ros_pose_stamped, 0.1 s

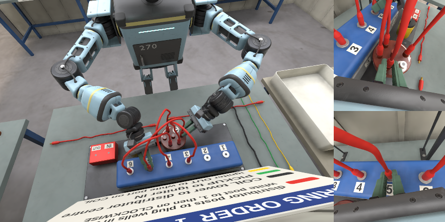R 711 -125 129, 72 19 -67, 24 -97 -1, 14. L 591 44 121, 19 -74 -65, -97 -25 0, 14. Base. Camera 876 -50 765, -54 5 -84, 16 99 -4
right_pose: {position: {x: 0.7108, y: -0.1250, z: 0.1293}, orientation: {x: -0.907, y: -0.109, z: -0.403, w: 0.055}}
right_gripper: {position: 0.0137}
left_pose: {position: {x: 0.5906, y: 0.0443, z: 0.1207}, orientation: {x: 0.717, y: -0.556, z: 0.333, w: 0.256}}
left_gripper: {position: 0.0137}
base: {forward: 0.0000, left: 0.0000, turn_left: 0.000}

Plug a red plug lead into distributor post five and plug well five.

right_pose: {position: {x: 0.7108, y: -0.1250, z: 0.1303}, orientation: {x: -0.908, y: -0.108, z: -0.402, w: 0.054}}
right_gripper: {position: 0.0287}
left_pose: {position: {x: 0.5905, y: 0.0444, z: 0.1226}, orientation: {x: 0.716, y: -0.555, z: 0.335, w: 0.258}}
left_gripper: {position: 0.0287}
base: {forward: -0.0001, left: 0.0000, turn_left: 0.000}
